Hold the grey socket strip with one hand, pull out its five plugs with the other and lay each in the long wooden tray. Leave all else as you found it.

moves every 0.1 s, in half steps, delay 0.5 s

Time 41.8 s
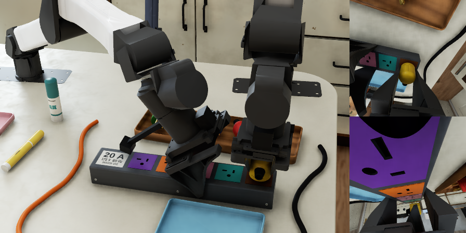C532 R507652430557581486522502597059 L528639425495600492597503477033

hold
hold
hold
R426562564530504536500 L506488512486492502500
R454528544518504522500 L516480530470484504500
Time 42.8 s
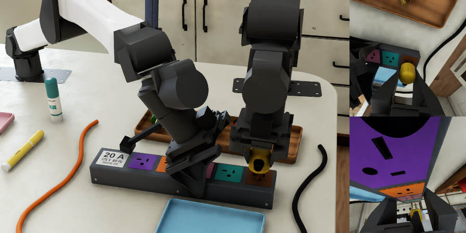C532 R507650430558580484522503597060 L529635426493599485598504479033

L536542588452466498500
L526548552468476498500
L516546520482486498500
L506530502
hold
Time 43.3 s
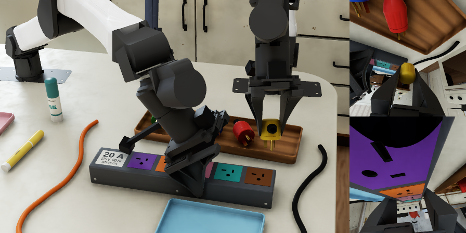C532 R508647430559579483522504597074 L538638451506579439599500510033

hold
hold
L500498498498498500510
L500498498498498500509
hold
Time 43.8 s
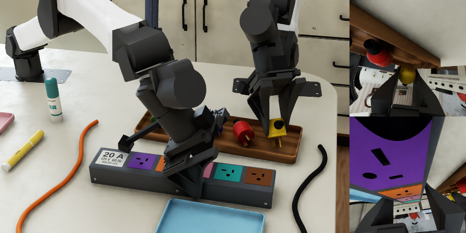C532 R508647430559579483522504597075 L541646458514569429598501521033

hold
R494494502 L500496498
R480482506 L500476496
R460468512 L500452496502500500510
R436444516 L498426492512500502500
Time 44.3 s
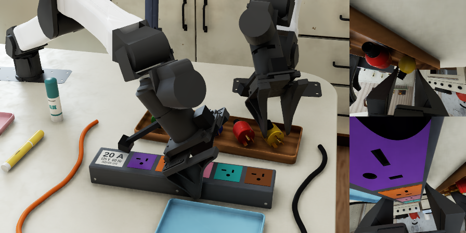C532 R508647430559579483522504597075 L541646458515569429598501521042

R418428518 L494412492526500504516
R416420520 L494408490540500508500
R422426520 L494414490546500510507
R438440516 L496430492542500510500
R454456512 L498448496532500508500
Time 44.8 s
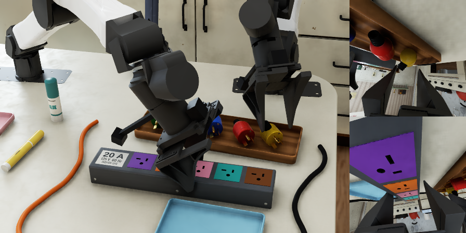C532 R499640432558579483522504597075 L541636457514572432598501521064

R474476508 L498470498518500504500
R488490504 L498488498508500502500
hold
L500500500
hold
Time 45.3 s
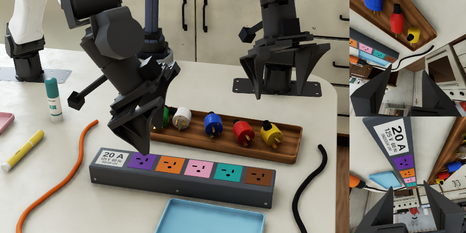C532 R485626435559579483522504597075 L540620455509589456598501522075

hold
hold
L498500500500502500500
hold
L500500500
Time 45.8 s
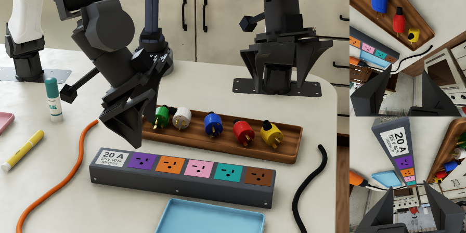C532 R483625435558579483522504597075 L540619455509591459597501522075

hold
hold
hold
hold
hold
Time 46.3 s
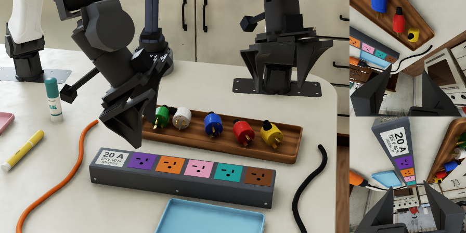C532 R483625435558579483522504597075 L540619455508591459598501522075

done
